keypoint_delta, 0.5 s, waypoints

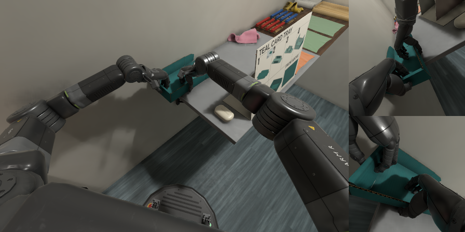R 50 520 546, -2 100 2, -48 -2 87, 56, tips 15 8 124, 21 77 125, 4 81 125, -13 77 122, -27 80 109. L -64 493 490, 8 99 8, -68 11 -73, 15, tips 15 -34 123, 21 -63 125, 4 -65 125, -12 -66 121, -28 -64 109. Base. Head 14 52. Camera 1336, -1 83 56, 100 2 0

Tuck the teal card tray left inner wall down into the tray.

R499509500505498492501501500t501502500i500504501m500501500r500500500l500500500 L500500505501500501495502494t500501500i500499500m500499500r500500500l500499500 B500500500
